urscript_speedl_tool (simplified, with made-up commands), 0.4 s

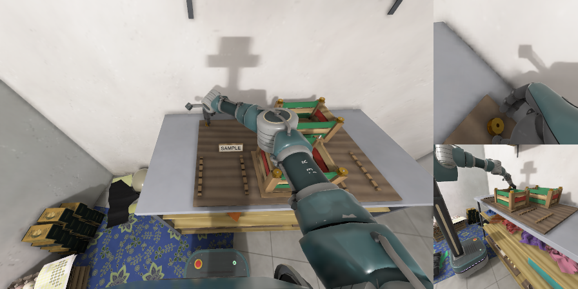R -58 546 630, 0 100 0, -20 0 98, 37, tips 14 21 124, 24 73 125, 7 73 125, -10 41 66, -21 39 59. Base. Camera 1393, -1 77 64, 100 1 0

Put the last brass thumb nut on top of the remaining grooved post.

speedl(in_tool([0.001, 0.001, 0.044, 0.00, 0.00, 0.00]), a=5)
rq_move(156)
set_thumb([0.000, 0.000, 0.000])
set_index([0.000, 0.000, 0.000])
set_middle([0.000, 0.000, 0.000])
set_ring([0.000, 0.000, 0.000])
set_little([0.000, 0.000, 0.000])
set_base([0.000, 0.000, 0.000])
